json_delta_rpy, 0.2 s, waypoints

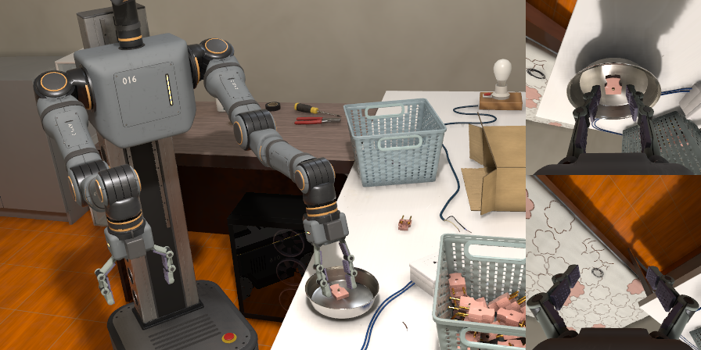R 641 -217 111, 0 0 -100, 0 100 0, 106. L 750 160 40, 34 -3 -94, 8 100 0, 44. Camera 1676 -406 806, -82 38 -42, 45 89 -9

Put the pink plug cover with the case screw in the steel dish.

{"right": {"position": {"x": -0.1, "y": -0.2, "z": 0.0}, "rotation": {"roll": 0.0, "pitch": -0.1, "yaw": 0.0}}, "left": {"position": {"x": 1.0, "y": -0.1, "z": 3.5}}}
